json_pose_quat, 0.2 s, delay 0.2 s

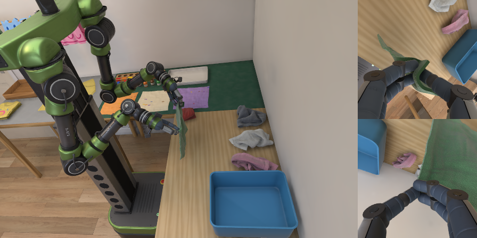R 430 -121 281, 69 15 -71, -45 85 -27, 0, tips 0 -5 143, 12 3 144, -12 7 145. L 429 91 272, 35 -36 -86, 60 -62 50, 0, tips 0 7 143, 12 -7 145, -12 -8 145. Base. Camera 651 -893 1062, -18 73 -66, 98 9 -17
{"right": {"position": [0.430, -0.121, 0.281], "rotation": [0.383, -0.269, 0.883, -0.034], "gripper": 0.000, "thumb": [0.000, -0.005, 0.143], "index": [0.012, 0.003, 0.144], "middle": [-0.012, 0.007, 0.145]}, "left": {"position": [0.429, 0.091, 0.272], "rotation": [0.241, 0.894, 0.365, 0.099], "gripper": 0.000, "thumb": [0.000, 0.007, 0.143], "index": [0.012, -0.007, 0.145], "middle": [-0.012, -0.008, 0.145]}, "base": [0.000, 0.000, 0.000]}

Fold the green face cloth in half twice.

{"right": {"position": [0.417, -0.121, 0.273], "rotation": [0.382, -0.270, 0.883, -0.034], "thumb": [0.000, 0.005, 0.138], "index": [0.012, -0.002, 0.141], "middle": [-0.012, -0.002, 0.141]}, "left": {"position": [0.415, 0.091, 0.257], "thumb": [0.000, -0.003, 0.138], "index": [0.012, 0.001, 0.142], "middle": [-0.012, 0.002, 0.141]}, "base": [0.000, 0.000, 0.001]}
